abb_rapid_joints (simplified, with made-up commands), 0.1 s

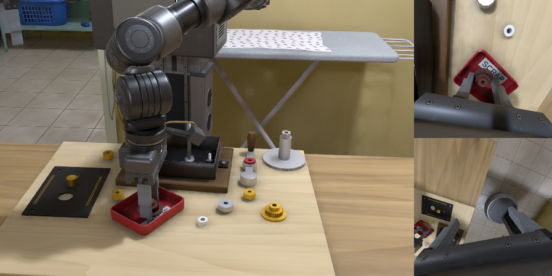R joints 144 23 -126 114 -59 40 -136, 457 -192 1137, 1 1 -100, -73 -68 -1, 110. L joints 101 5 -129 51 -65 32 -124, 674 190 909, 0 -1 -100, 99 12 0, 40. Torso joints 710. Base. Camera 1326 458 1390, -87 -22 -45, -25 97 1
T_ROB_R: MoveAbsJ [144.4,22.9,-126.2,114.5,-58.8,39.8,-136.3], v10, fine, tool0;
T_ROB_R: g_MoveTo 110.0;
T_ROB_L: MoveAbsJ [101.0,5.5,-129.3,51.0,-65.2,32.3,-124.0], v10, fine, tool0;
T_ROB_L: g_MoveTo 40.0;
Set_torso [710.0];
Set_base [0.0,0.0,0.0];

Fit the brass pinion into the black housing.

T_ROB_L: MoveAbsJ [101.6,5.4,-129.3,51.1,-65.6,32.7,-124.2], v30, fine, tool0;
Set_base [0.1,0.0,0.0];
